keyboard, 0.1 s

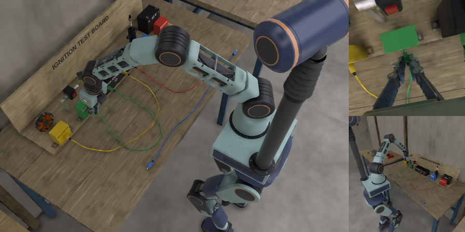R -333 1195 824, -19 98 11, 53 1 85, 12. Base. Camera 2078, 0 83 56, 100 0 0

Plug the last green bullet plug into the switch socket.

> a2 w1 x12
